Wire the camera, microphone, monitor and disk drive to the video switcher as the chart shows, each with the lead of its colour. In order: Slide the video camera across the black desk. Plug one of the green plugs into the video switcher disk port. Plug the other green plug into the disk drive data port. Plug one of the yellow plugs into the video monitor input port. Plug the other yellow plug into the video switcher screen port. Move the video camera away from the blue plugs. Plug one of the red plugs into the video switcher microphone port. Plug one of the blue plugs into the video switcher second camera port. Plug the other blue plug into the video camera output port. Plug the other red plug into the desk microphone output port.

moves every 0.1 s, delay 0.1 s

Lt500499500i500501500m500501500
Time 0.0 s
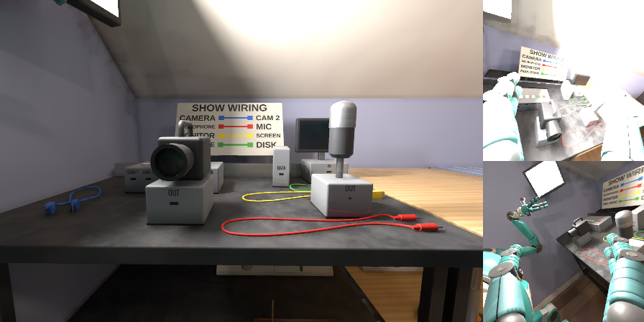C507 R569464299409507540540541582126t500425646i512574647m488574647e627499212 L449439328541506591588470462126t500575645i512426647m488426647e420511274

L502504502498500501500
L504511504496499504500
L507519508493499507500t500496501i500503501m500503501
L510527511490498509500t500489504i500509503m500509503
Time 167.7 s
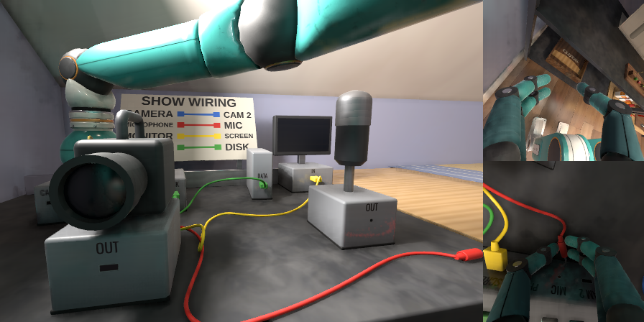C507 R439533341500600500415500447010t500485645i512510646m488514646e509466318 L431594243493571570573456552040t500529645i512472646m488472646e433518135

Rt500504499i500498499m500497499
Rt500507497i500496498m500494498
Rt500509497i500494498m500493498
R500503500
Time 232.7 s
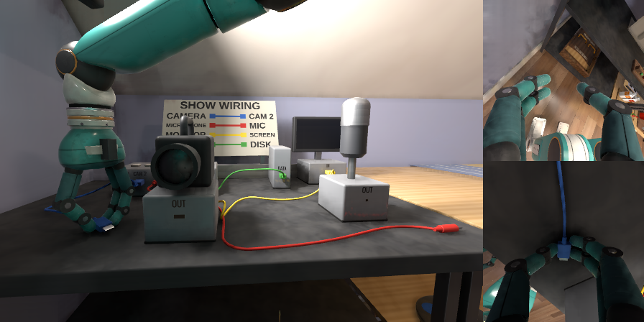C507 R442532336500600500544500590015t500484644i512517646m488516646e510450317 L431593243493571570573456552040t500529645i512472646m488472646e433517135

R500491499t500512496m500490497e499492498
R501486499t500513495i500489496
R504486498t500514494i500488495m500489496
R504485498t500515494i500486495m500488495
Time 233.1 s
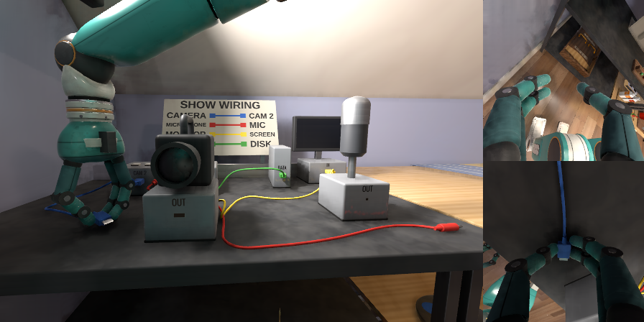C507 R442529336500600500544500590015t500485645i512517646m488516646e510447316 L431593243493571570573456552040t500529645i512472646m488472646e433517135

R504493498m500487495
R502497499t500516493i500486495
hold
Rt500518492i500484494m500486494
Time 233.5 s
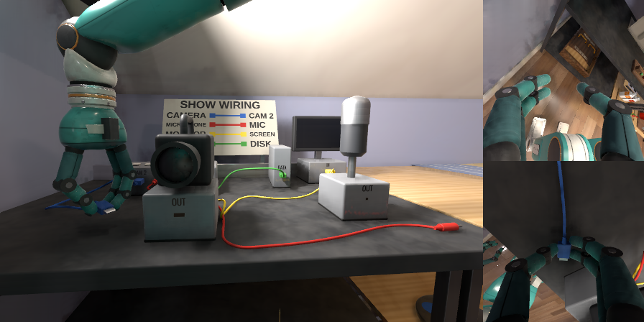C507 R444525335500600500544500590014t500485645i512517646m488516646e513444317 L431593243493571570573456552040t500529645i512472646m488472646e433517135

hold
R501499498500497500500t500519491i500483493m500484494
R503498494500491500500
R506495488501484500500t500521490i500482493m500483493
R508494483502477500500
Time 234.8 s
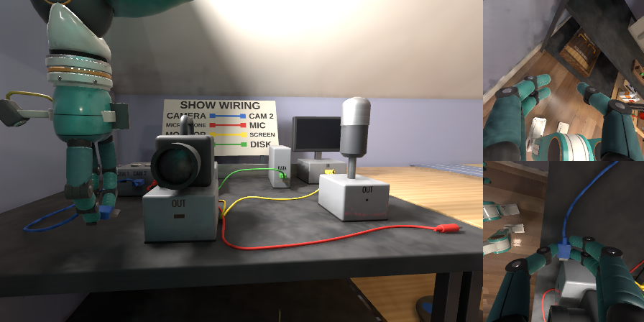C507 R454521318497600507461492592014t500485644i512517646m488515646e524434319 L431593243493571570573456552040t500529645i512472646m488472646e433517135

R516500487503473496500
R517501489503473496500
R518501492503473495500
R518501494503473494500e509496501
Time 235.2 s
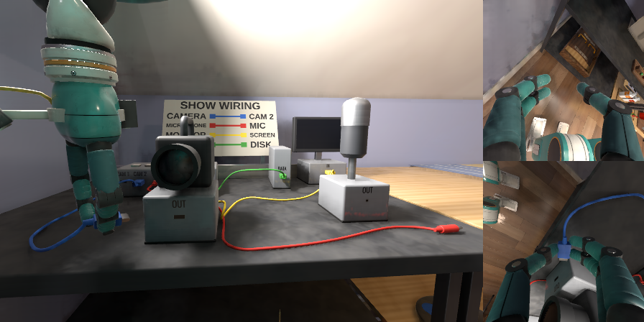C507 R460521312499599511428491569014t500485644i512517646m488515646e527432319 L431593243493571570573456552040t500529645i512472646m488472646e433517135

R518501496502473494500e509496501
R519502498502473493500e510497502
R521503500503473493500e510498502
R521505501504473494500e512499503
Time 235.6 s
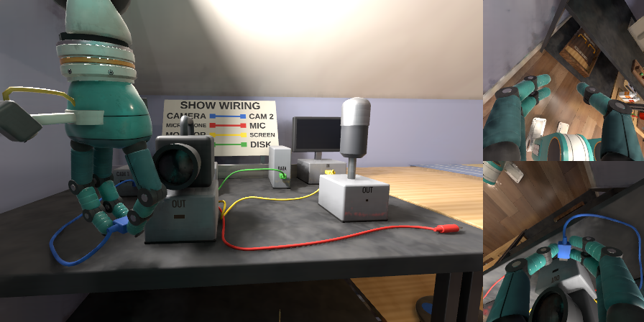C507 R468522311502599515406497534014t500485644i512517646m488515646e531430319 L431593243493571570573456552040t500529645i512472646m488472646e433517135

R519505502504474495500e512499503
R517505502503477495500e511498502
R514505502502482496500
R509503502502488497500
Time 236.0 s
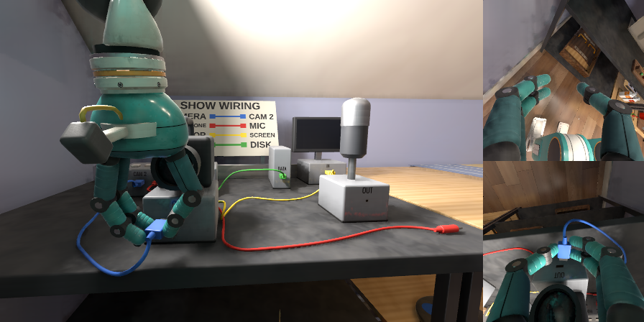C507 R477524311502598521400503497014t500485644i512517646m488515646e536430321 L431593243493571570573456552040t500529645i512472646m488472646e433517135

R505501501501493499500
hold
hold
hold
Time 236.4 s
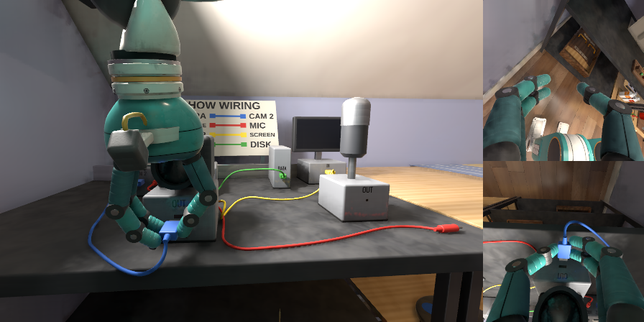C507 R479524312502597522401505484014t500485644i512517646m488515646e539429321 L431593243493571570573456552040t500529645i512472646m488472646e433517135

R500501505500498500500
R501502510500496501500
R501501511500496501500
R500500510
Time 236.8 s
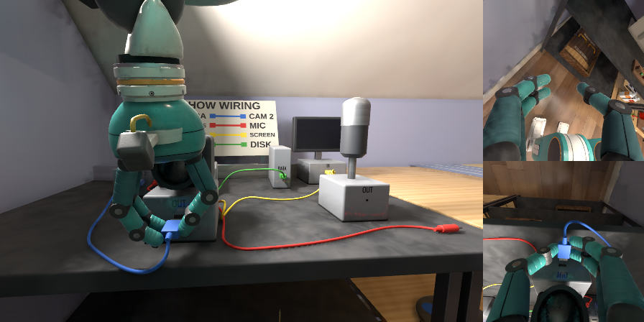C507 R479525314501597522402505481014t500485644i512517646m488515646e540430322 L431593243493571570573456552040t500529645i512472646m488472646e433517135

R499500515
R499500520
R499500515
Rt500523489i500479491m500480492
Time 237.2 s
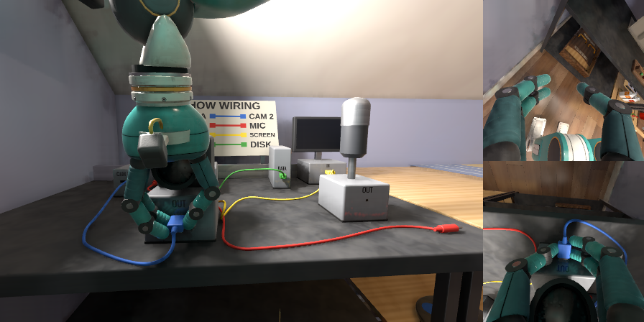C507 R479525319500598521402505479014t500485644i512517646m488515646e542432323 L431593243493571570573456552040t500529645i512472646m488472646e433517135

Rt500526486i500476489m500478490
Rt500528484i500474488m500476488
hold
R500500501
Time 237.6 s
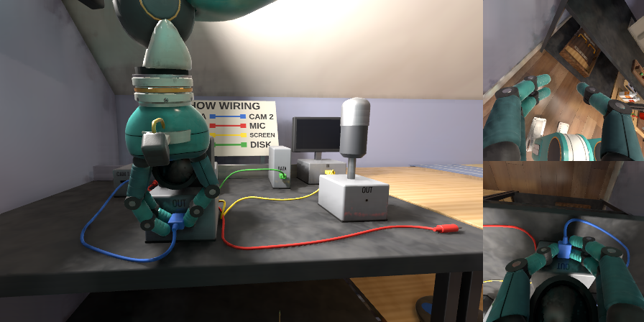C507 R479525320500598522402505479013t500486644i512517646m488515646e543432323 L431593243493571570573456552040t500529645i512472646m488472646e433517135

R500500497
R500500497
Rt500525486i500476489m500477489
Rt500526486
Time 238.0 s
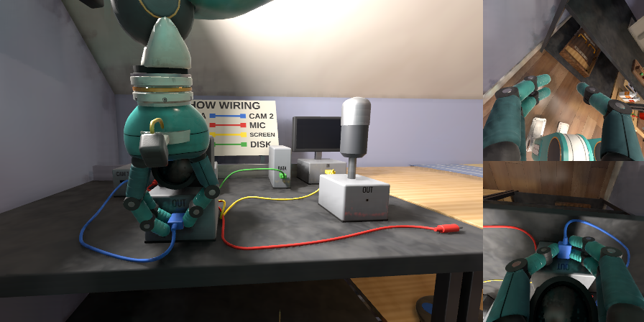C507 R479525320500597523402505480013t500486644i512516646m488515646e542432323 L431593243493571570573456552040t500529645i512472646m488472646e433517135

Rt500528485i500475488m500476488
Rt500521490i500480492m500481492
Rt500507497i500493498m500493498
Rt500499500i500501500m500501500
Rt500498500i500502500m500502500
Rt500497500i500503500m500503500
hold
Ri500501500
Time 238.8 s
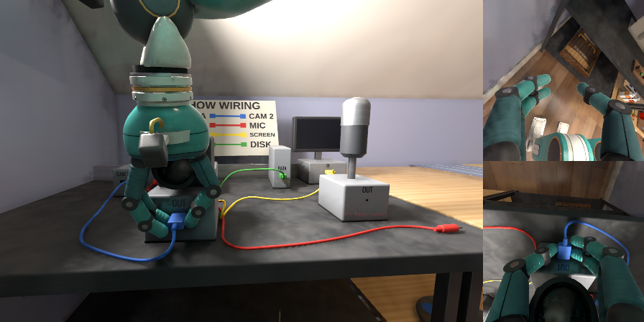C507 R479525319500597522402505480019t500482645i512519646m488518646e542432323 L431593243493571570573456552040t500529645i512472646m488472646e433517135

Rt500498500m500501500
R500499500t500498500i500501500m500502500
R500494495501500501500t500498501
R501487490501502501500t500498501e500488494
R503483485504506502500
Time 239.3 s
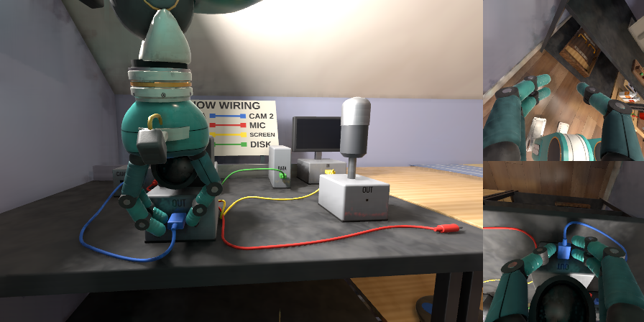C507 R479523318499597523402504480024t500479645i512521647m488520646e542431322 L431593243493571570573456552040t500529645i512472646m488472646e433517135

R505483482506510503500
R506484480508512503500t500499500
R506485482508512503500
R504489486506509502500
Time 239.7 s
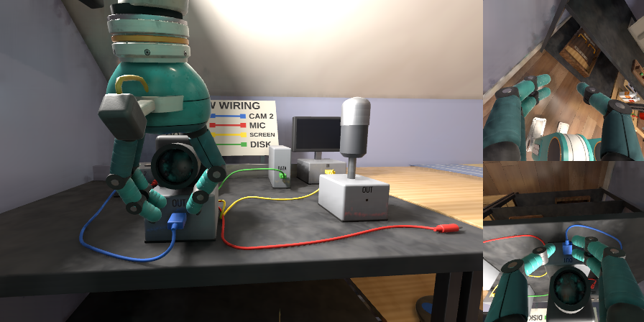C507 R481516311499595533400501495025t500478645i512521647m488521646e541424318 L431593243493571570573456552040t500529645i512472646m488472646e433517135

R503493491504506501500
R501497496
R500499499
R500500500500500500500
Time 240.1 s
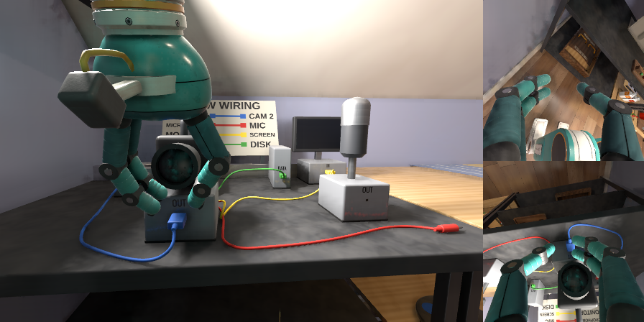C507 R482513308501593538400500502026t500478645i512521647m488521646e538420315 L431593243493571570573456552040t500529645i512472646m488472646e433517135

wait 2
B500497498
B498492494
B496486490
B494480486
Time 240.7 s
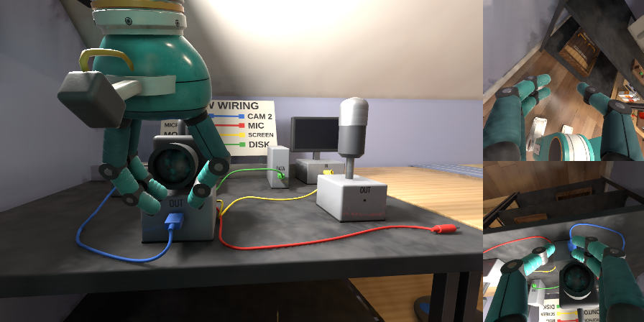C507 R482513308501593538400500502026t500478645i512521647m488521646e539420315 L431593243493571570573456552040t500529645i512472646m488472646e434517135

B493475482
B491471479
B490468476
B490466474
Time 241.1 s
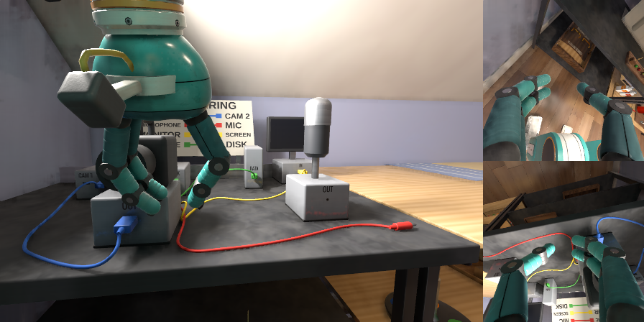C507 R482513308501593538400500502026t500478645i512521647m488521646e538420315 L431593243493571570573456552040t500529645i512472646m488472646e434517135

B490465473
B489464473
B489464474
B490466475
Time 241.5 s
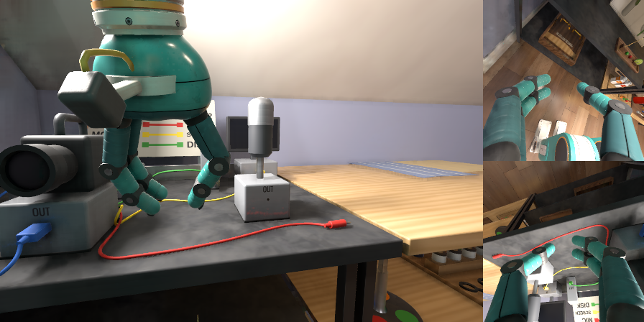C507 R482513308501593538400500502026t500478645i512521647m488521646e538420315 L431593243493571570573456552040t500529645i512472646m488472646e434517135

B490469477
B491472479
B493476482
B495481486
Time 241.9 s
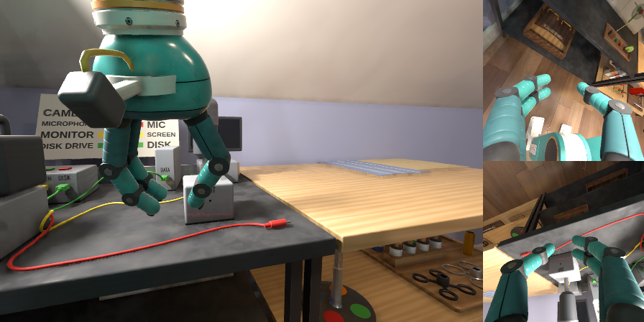C507 R482513308500593538400500502026t500478645i512521647m488521646e538420315 L431593243493571570573456552040t500529645i512472646m488472646e433517135

B496487490
B498492494
hold
hold
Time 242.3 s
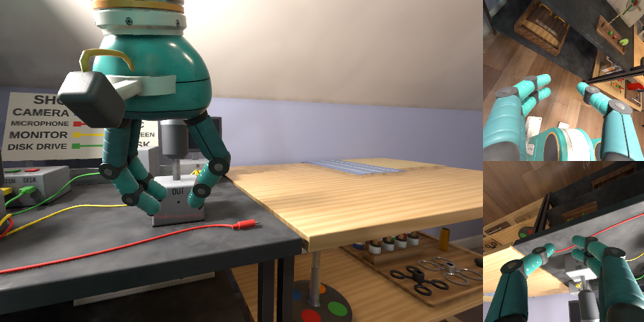C507 R482513308500593538400500502026t500478645i512521647m488521646e538420315 L431593243493571570573456552040t500529645i512472646m488472646e433517135

hold
hold
hold
hold
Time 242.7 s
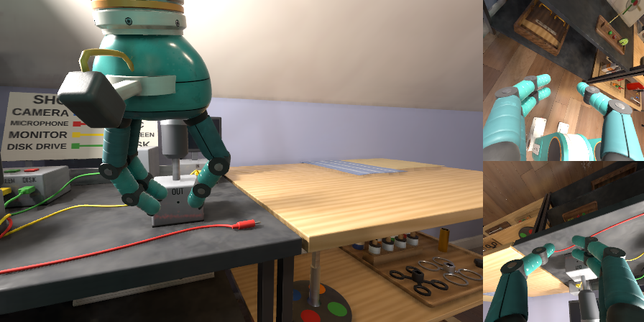C507 R482513308501593538400500502026t500478645i512521647m488521646e538420315 L431593243493571570573456552040t500529645i512472646m488472646e434517135

hold
R503501505499505502500
R508503512497511504500
R513505519495518507500
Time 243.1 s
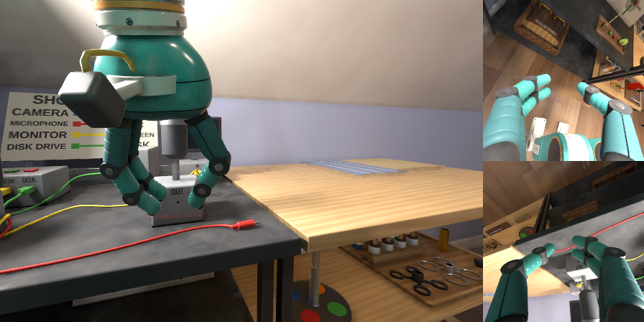C507 R483513308501593537400499505026t500478645i512521647m488521646e539420316 L431593243493571570573456552040t500529645i512472646m488472646e434517135

R516506523495523510500
R517507526495525510500
R517507526494525508500e530509506
R517507526494525506500e527507504
